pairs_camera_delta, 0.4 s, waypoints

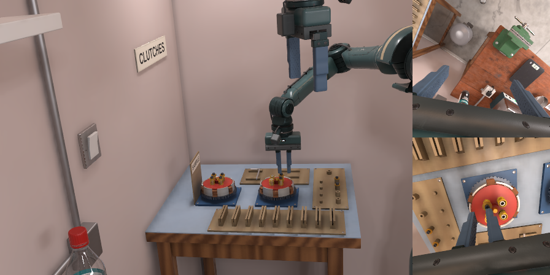R 253 102 1601, 9 94 32, -98 4 18, 18. L 175 -105 861, 9 95 31, 18 29 -94, 110. Base. Camera 724, -9 -95 -31

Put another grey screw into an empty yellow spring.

R: position x=+53 y=-7 z=+7 rotation rx=-4.4 ry=-40.5 rz=-13.6 grip=+3 | L: position x=+0 y=+0 z=+0
